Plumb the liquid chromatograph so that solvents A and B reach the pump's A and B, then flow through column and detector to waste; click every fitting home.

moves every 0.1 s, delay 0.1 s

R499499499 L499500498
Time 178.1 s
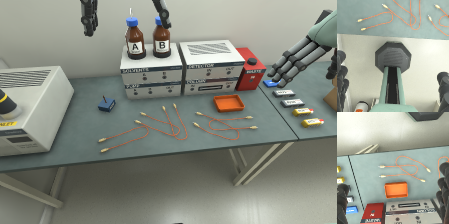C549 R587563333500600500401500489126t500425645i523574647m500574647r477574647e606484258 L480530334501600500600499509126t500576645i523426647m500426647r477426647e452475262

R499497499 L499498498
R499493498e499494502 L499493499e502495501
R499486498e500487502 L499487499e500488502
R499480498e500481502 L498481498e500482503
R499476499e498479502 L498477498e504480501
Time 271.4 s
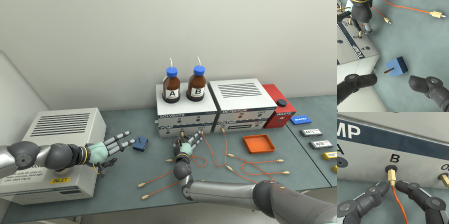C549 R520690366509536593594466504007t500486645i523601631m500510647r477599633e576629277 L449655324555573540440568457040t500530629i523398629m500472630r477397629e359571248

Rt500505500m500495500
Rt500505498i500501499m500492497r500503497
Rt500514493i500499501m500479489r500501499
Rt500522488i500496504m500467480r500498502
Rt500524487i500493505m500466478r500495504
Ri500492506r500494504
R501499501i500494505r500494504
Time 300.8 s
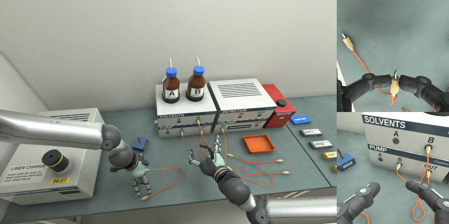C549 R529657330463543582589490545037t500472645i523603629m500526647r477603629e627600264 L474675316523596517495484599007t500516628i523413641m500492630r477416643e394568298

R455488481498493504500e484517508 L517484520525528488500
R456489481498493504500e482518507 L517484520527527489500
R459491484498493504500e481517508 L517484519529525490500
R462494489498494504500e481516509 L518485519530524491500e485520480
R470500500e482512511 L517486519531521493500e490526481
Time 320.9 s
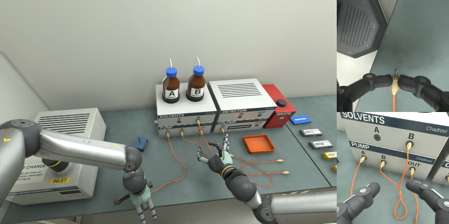C549 R542660335470542586591486538037t500472645i523602629m500526646r477603629e629595266 L471694293500600500458500591005t500515629i523411640m500492631r477411639e407586300

Li500498499r500506503
Lr500506503
L500499499i500497498r500506503
hold
L500495501501501499500
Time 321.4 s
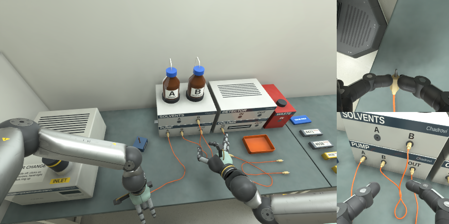C549 R542660335470542586591486538037t500472645i523602629m500526646r477603629e629595266 L471693293500600500458500591005t500515629i523412641m500492631r477419644e407585300

L501489504501503498500
L503479509503507496500
L506469515505511494500
L508467520509515490500
L509472522513520487500
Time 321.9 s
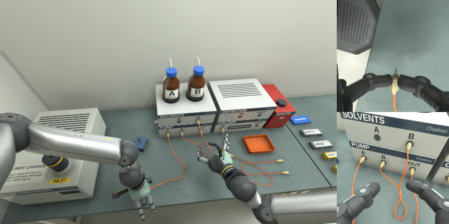C549 R542660335470542586591486538037t500472645i523602629m500526646r477603629e629595266 L474682299508600506470497595005t500515629i523414642m500492631r477422645e400577299

R495498497500499500500 L509478523517523485500
R487496494499498502500 L510483523520524484500e459496471
R476493490496496506500 L510486523523524485500e460500468
R463490484494494510500 L510487525526524485500e467505467
R454488481493493512500 L510487525527522487500e475510470
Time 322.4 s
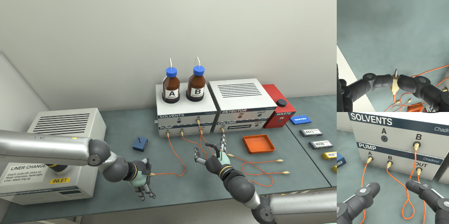C549 R536659333466543584590491542037t500472645i523602629m500526646r477603629e628595267 L480672311537589527505469595005t500515629i523414642m500492631r477422645e384575288

R450487479493492513500 L510487525529520488500e482514474
R451488480493491513500 L510487525531518489500e490516481
R450489482493491513500 L511487526533517489500
R457494490494493510500 L511488525533514491500
R466500500496496507500 L511489523532512492500
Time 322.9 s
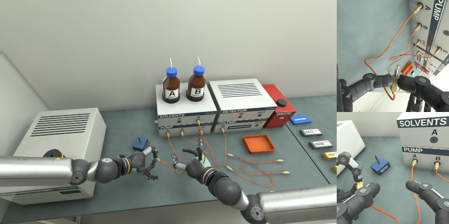C549 R510652323444542571582518554037t500472645i523602629m500526646r477603629e623601272 L486664326567556548524422558005t500515629i523414642m500492631r477422645e376581277

R477503507498498504500 L510491519527509494500
R487504508e489503512 L508493513520505495500
R494503505 L505496507512502497500
R498501501 L502498501505501499500
L500499499
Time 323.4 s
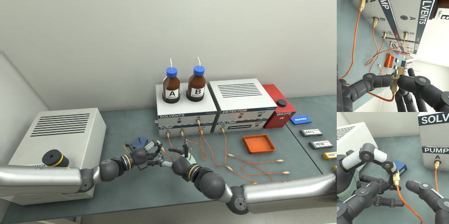C549 R498654325439541567579526556037t500472645i523602629m500526646r477603629e616605277 L491659336578526556521404515005t500515629i523413642m500492631r477422645e381591276

hold
hold
hold
hold
L502500499
hold
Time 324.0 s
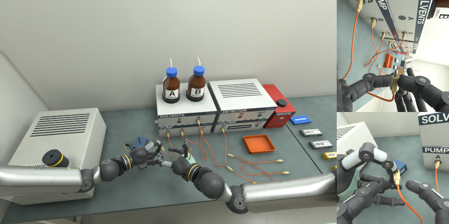C549 R498654325439541567579526556037t500472645i523602629m500526646r477603629e616605278 L491659336579526556521403515005t500515629i523413642m500492631r477422645e381591276

R501500499
hold
hold
R499502504501500499500t500501500m500499500
R498505509501500497500t500504500m500496500
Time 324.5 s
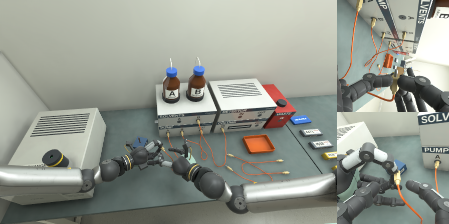C549 R498654326439541567579526556037t500472645i523602629m500526646r477603629e616605277 L491659336579526556521404515005t500515629i523413642m500492631r477422645e381591277

R496506510501500497500
R495506510501500498500t500504500m500496500
R495505507t500504500m500496500
R496503505t500504500m500496500
Rt500504500m500496500 Lt500495498m500510494
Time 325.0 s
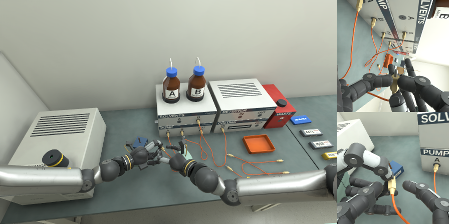C549 R496658331440542568580522556027t500477645i523602629m500521646r477603629e613606280 L491659336579526556521404515005t500515629i523413642m500492631r477422645e381591276

R499500499t500504500m500496500
Rt500504500m500496500
R500499499t500504500m500496500
Rt500504500m500496500
Rt500504500m500496500
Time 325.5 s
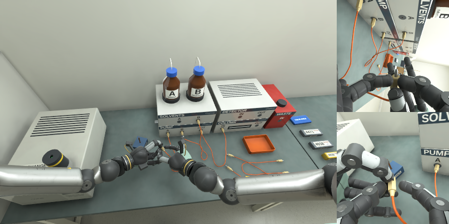C549 R495658332440542568580522556016t500482644i523602629m500516646r477603629e612606280 L491659336579526556521404515005t500515629i523413641m500493631r477422645e381591277

Rt500504500m500496500
Rt500504500m500496500
Rt500504500m500496500
Rt500501500m500499500
Rt500514493i500497502m500479489r500497503
Rt500528484i500495504m500460472r500494505
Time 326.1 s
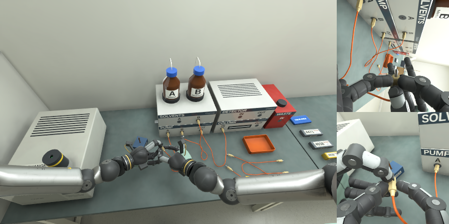C549 R495658331440542568579522556009t500485645i523602629m500512647r477603629e613606280 L491659336578526556521404515005t500515629i523413641m500493631r477422645e381591277

Rt500537475i500494505m500451457 Lt500496498i500499499m500507496
R500499500t500535476i500494505m500453459r500494505 L499500500t500499499i500499500m500502498
R499499500t500535476i500494505m500453459r500494505 Lt500501500m500499500
Ri500493505r500493505 L499499500i500499499
R500499499i500493504r500493505 L499499500t500501500m500499500
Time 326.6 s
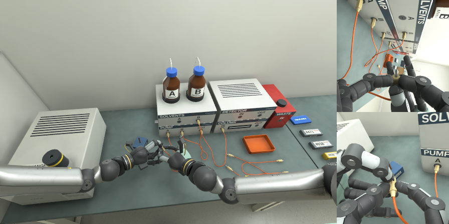C549 R495658332440542568580522556004t500488643i523594636m500510645r477595636e612606281 L491659336578526556521404515006t500516630i523414642m500492631r477422645e381591277

Ri500493504m500452458 Lt500501500i500501501m500498500
Ri500493504r500495503 L499499498t500503500i500502502m500496500
Ri500493504 L496498496t500507500i500495497m500491500r500492496
R501499500i500493504r500496502 L492497493t500510499i500491494m500488500r500486492
R504500504500503498500i500494503r500496502 L484495489500500501500t500511501i500489492m500487500r500486492
